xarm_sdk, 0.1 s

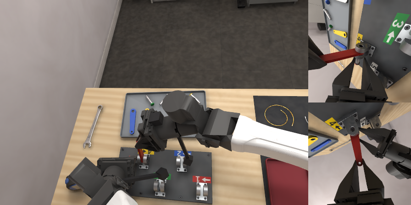R 294 361 121, 0 94 -35, -96 10 27, 16. L 265 390 49, 63 8 -77, -77 8 -63, 23. Camera 82 224 720, 49 14 -86, 0 -99 -16
right.set_servo_cartesian([294.0, 361.0, 120.5, 142.7, 63.9, -130.5])
right.set_gripper_position(176)
left.set_servo_cartesian([264.9, 389.6, 48.9, -140.7, 6.4, -90.6])
left.set_gripper_position(258)

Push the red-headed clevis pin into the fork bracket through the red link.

right.set_servo_cartesian([294.0, 361.1, 120.5, 142.8, 63.8, -130.4])
right.set_gripper_position(143)
left.set_servo_cartesian([264.7, 390.9, 46.7, -141.1, 5.6, -90.8])
left.set_gripper_position(257)
